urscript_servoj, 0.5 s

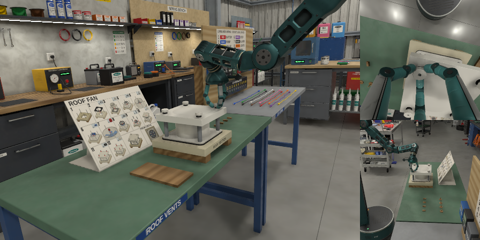R joints 27 38 66 -41 -108 -90, 484 -279 987, 1 0 -100, 61 79 0, 22, tips 0 -20 152, 16 9 151, -18 10 151. Torso joints 804. Base. Camera 383 877 1233, 22 -94 -26, -98 -21 -6
servoj([0.4635, 0.6558, 1.1567, -0.7205, -1.8765, -1.5752])
rq_move(216)
set_thumb([0.000, -0.020, 0.152])
set_index([0.016, 0.009, 0.151])
set_middle([-0.018, 0.010, 0.151])
set_torso([0.804])
set_base([0.000, 0.000, 0.0000])

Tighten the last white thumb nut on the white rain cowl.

servoj([0.4622, 0.5965, 1.2716, -0.7090, -1.7455, -1.8270])
rq_move(206)
set_thumb([0.000, -0.023, 0.152])
set_index([0.019, 0.011, 0.152])
set_middle([-0.021, 0.012, 0.152])
set_base([0.000, 0.000, 0.0003])
